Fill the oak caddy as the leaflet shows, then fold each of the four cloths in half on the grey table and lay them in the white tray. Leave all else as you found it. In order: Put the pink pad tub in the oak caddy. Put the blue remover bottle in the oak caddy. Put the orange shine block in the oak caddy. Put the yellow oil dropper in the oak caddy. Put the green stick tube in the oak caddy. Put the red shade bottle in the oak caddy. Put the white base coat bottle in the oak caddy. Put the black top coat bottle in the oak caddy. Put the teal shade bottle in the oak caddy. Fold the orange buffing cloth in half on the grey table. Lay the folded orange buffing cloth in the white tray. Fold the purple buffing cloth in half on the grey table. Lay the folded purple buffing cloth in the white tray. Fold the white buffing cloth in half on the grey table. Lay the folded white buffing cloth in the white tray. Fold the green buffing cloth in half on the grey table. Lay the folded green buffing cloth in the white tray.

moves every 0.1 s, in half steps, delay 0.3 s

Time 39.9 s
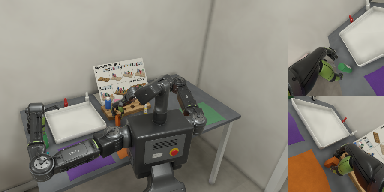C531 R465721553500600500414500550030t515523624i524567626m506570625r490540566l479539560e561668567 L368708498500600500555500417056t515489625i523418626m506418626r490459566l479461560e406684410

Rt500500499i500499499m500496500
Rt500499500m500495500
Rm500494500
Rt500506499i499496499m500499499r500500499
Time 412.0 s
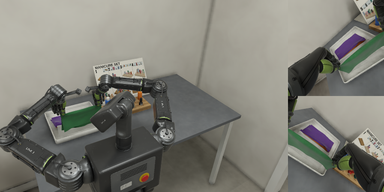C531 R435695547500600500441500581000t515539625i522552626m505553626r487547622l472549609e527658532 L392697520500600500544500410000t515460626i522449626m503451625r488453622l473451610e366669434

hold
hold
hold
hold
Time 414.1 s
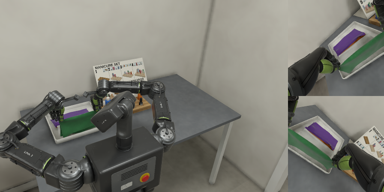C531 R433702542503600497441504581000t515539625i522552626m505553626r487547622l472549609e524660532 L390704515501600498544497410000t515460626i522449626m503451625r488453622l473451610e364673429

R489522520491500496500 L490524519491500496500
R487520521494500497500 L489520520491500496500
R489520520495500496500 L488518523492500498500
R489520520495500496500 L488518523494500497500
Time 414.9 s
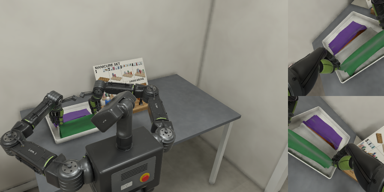C531 R428713550511598485442518579000t515539625i522552626m505553626r487547622l472549609e516666533 L386716523508598484543482412000t515460626i522448626m503451625r488453622l473451610e367677437

R487518521494500497500e473508493 L488518523495500499500
R487518521494500497500 L487518521494500497500
R488518523495500496500 L487518521494500497500
R489520520495500496500 L488518523495500496500
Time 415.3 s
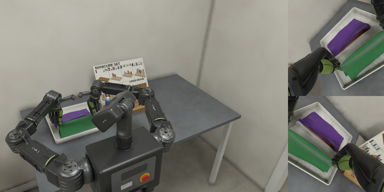C531 R425718555514597481443524578000t515540625i522552626m505553626r487547622l472549609e510670532 L383720528510597479543476413000t515460626i522448626m503451625r488453622l473451610e370679442

R489518518496500498500 L490516522496500498500
R493516516497500499500 L491514517497500499500
R495512512499500498500 L494510510497500499500
R497508506 L497506506
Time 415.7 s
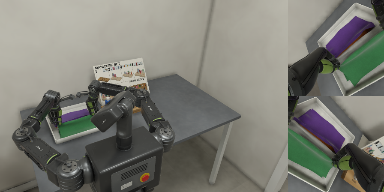C531 R422722560517596476443529577000t515540625i522552626m505553626r487547622l472549609e503672530 L380725533513596474542471414000t515460626i522448626m503451625r488453622l473451610e373680448

R499502503 L499502503
hold
hold
hold
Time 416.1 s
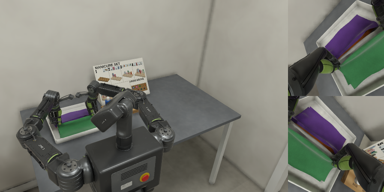C531 R421725562518595475444531577000t515540625i522552626m505553626r487547622l472549609e499674529 L378727535514595473541469414000t515460626i522448626m503451625r488453622l473451610e376681451

hold
R504498500
hold
R503496498
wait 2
R502498499
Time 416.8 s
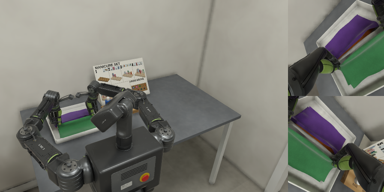C531 R421725563518595476444530577000t515540625i522552626m505553626r487547622l472549609e499674529 L378727535514595473542469414000t515460626i522448626m503451625r488453622l473451610e376682451

R501498502 L501498502
R499500503500502500500 L498498508
R498500504 L494498513
R499500505 L494498513500502500500
R499500505500502500500 L494500513
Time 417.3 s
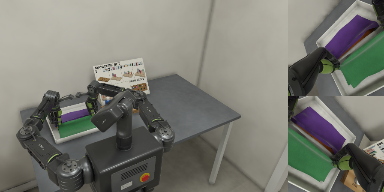C531 R421725563518595476444530577000t515540625i522552626m505553626r487547622l472549609e499674529 L378727535514595473542469414000t515460626i522448626m503451625r488453622l473451610e376682451

R499498505 L494500513
R499498503 L496498509
R500498500 L499496503501502502500
hold
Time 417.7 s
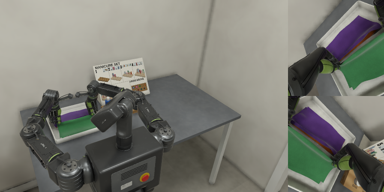C531 R420725564518595475445531578000t515540625i522552626m505553626r487547622l472549609e497675528 L377727539514595472541469414000t515460626i522448626m503451625r488453622l473451610e379681455

L501498497
hold
Rt502521492i498488496m500494497r500502500l500502500 Lt502478492i498513495m501503498r500498500l499498500
Rt501506497i499500499m499504499r500511501l498509501 Lt501493497i499500499m501493500r499489501l498490501
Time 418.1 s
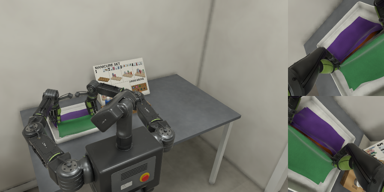C531 R420725565518595475445531578000t515540625i522552626m505553626r487547622l472549609e496675528 L376727540513595473540470414000t515460626i522448626m503451625r488453622l473451610e380681456

Rt500490499i499513501m499512500r499520500l499520501 Lt501511499i500486500m500481501r500484501l498483501
Rt500484499i500514500m500512499r500520500l500521500 Lt501517499i500482500m500485500r500482500l500483500
Rt500483500i500519500m500514500r501513499l501513499 Lt501518499i500482498m500486500r501489499
Rt500490500i500511498m500508500l501506499 Lt500510500i500491499r500491499l501493499
Rt500497500i500506498r500502500 Lt500503500m500496500l501495499
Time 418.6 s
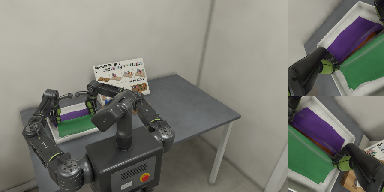C531 R420725565518595475445531578000t515539625i521552626m504555625r487553622l471555610e496675528 L376728540513595473540470414000t514461625i521447626m504447625r487447622l471445610e380681456

Ri500501499r500501500
hold
hold
R502498499
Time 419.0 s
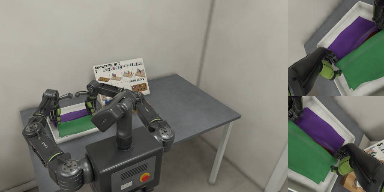C531 R420725565518595475445531578032t515523624i521570626m504570625r488570622l472572609e496675528 L376728540513595473540470414033t515477625i521429625m504430625r488430621l472429609e380681456

R501498502 L500496500
R499498503 L499496503
R499496503 L499496505
R499496503 L499496505
R498496504 L499494503
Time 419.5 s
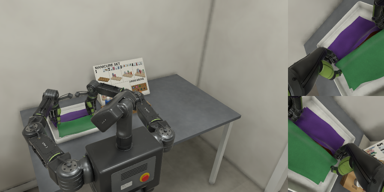C531 R420725565518595475445531578032t515523624i521570625m504570625r488571622l472573609e495675528 L376728540513595473540470414033t515477625i521429625m504429625r487429621l472427609e381681456

R498496504 L499494503
R498494504 L498494504
R500494504 L499494503
R499492503 L499492503
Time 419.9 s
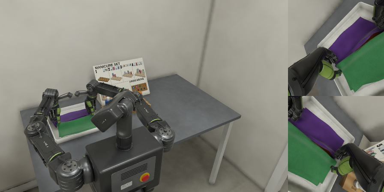C531 R419725567518595475445531578032t515523624i521570625m504570625r488571622l472573609e494675527 L375727542513595473540470414033t515477625i521429625m504429625r487429621l472427609e382681458

R499486503 L499486503
R499478503 L499478503
R501472502501500502500 L500472500
R502470499504500502500 L502470499503500501500
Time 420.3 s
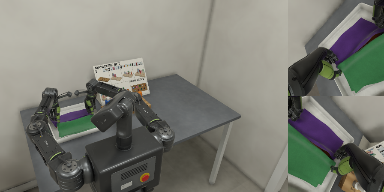C531 R418724568518595475445531578032t515523624i521570625m504570625r488571622l472573609e492675525 L374726543513595473540470414033t515477625i521429625m504429625r487429621l472427609e384680459

R503470498505500504500 L503470498506500503500e494482497
R504470495505500504500 L504470495506500503500
R504476495505500504500 L501476495504500502500
R502486496 L502486496503500501500
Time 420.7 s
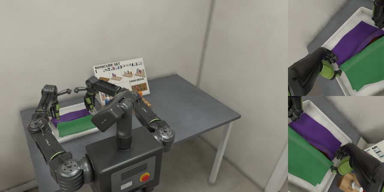C531 R418719568517596476445529578032t515523624i521570625m504570625r488571622l472573609e491673525 L374721544513595473540470413033t515477625i521429625m504429625r487429621l472427609e385678460

hold
hold
hold
hold
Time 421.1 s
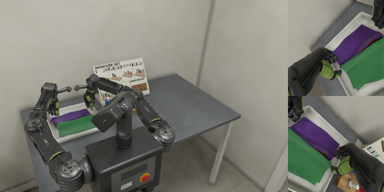C531 R418715568515597479444526579032t515523624i521570625m504570625r488571622l472573609e494671526 L374717543511596476541474412033t515477625i521429625m504429625r487429621l472427609e383675458

hold
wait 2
R506484494503500501500t500489500i500512500m500512500r500512500l500512500 L506482490501500502500t500511500i500489500m500489500r500489500l500489500
R512468489504500502500t500477500i500524500m500522500r500520501l499523498 L509466483505500504500t500523500i500477500m500481500r500480501l500481499
R519452480507500505500m500521500l500520497e535468512 L512450472509500504500t500522500i500479500m500481500l501482498
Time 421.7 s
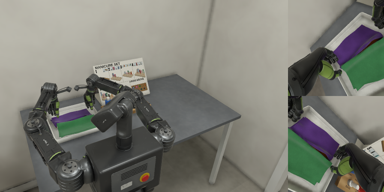C531 R418715568515597479444526579032t515523624i521570625m504570625r488571622l472573609e494671526 L374717543511597477541474412033t515477625i521429625m504429625r487429621l472427609e383675457

R525444472508502507500r500513499 L513446462509500504500m500486499r500487500
R535448464508502507500t500495500 L516448452509498504500r500494499
R540460461507500505500 L522458446509498504500m500497500l499498499
R544470456506500503500r500501500 L523470440506498503500
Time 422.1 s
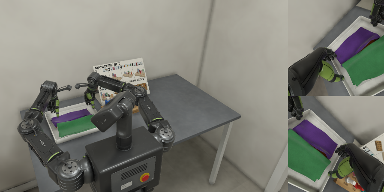C531 R420708566512598483444521580075t515502625i521593626m504592626r488590623l472594607e499667528 L375710539509598481541479411075t515498625i521408626m504410626r487410622l473408608e378673453

R546474455506500503500 L524476438506498503500l500499500e468492445
R547476454506500506500 L525476435506500503500l500499500
R549476453506500506500e560486504 L525476435506500503500
R549478453505500504500e553480499 L525478435506498503500
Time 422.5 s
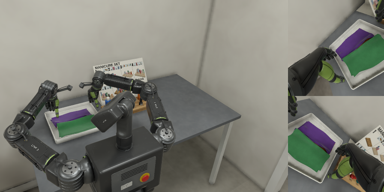C531 R428700557508599489444514581080t515499625i521594625m504594626r487595621l473594607e513661531 L379702528506599487543486411081t515501625i521406626m504405625r487405621l472405607e370671441

R546478452506498503500 L524478438505498501500
R546478452506498503500 L523478436505498501500
R546478455505500504500 L524478438506500503500
R543480459505500504500 L523478443506500503500
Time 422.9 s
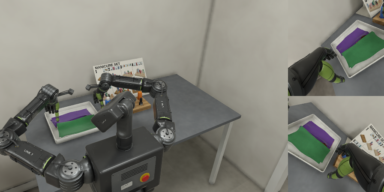C531 R437696549505600493443508582080t515499625i521594625m504594626r487595622l473594607e526658532 L384698516503600493544492411081t515501625i521406626m504405625r487405621l472405607e364669429

R537482465505500504500 L519480450504500502500
R528486472 L515486461503500501500
R520490482503500501500 L510492473503498501500
R508494491 L506496487
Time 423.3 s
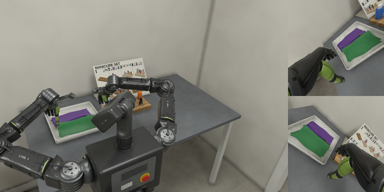C531 R448691538501600499442501582080t515499625i521594625m504594626r487595622l473594607e536656531 L389693501501600499545499411081t515501625i521406626m504405625r487405621l472405607e361669419

hold
R502498499
hold
hold
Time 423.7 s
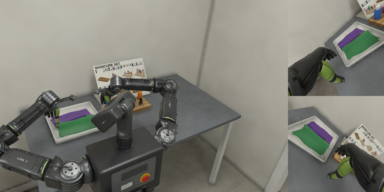C531 R451690535500600501443499582080t515499625i521594625m504594626r487595622l473594607e540655530 L390692497500600501546500411081t515501625i521406626m504405625r487405621l472405607e360669415

hold
hold
hold
hold
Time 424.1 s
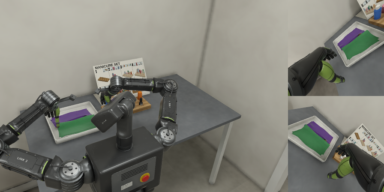C531 R451690535500600500443500582080t515499625i521594625m504594626r487595622l473594607e540655530 L390692497500600500546500411081t515501625i521406626m504405625r487405621l472405607e360669415

hold
hold
hold
hold
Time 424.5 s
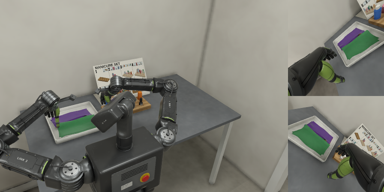C531 R451690535500600500443500582080t515499625i521594625m504594626r487595622l473594607e540655530 L390692497500600500546500411081t515501625i521406626m504405625r487405621l472405607e360669415

done
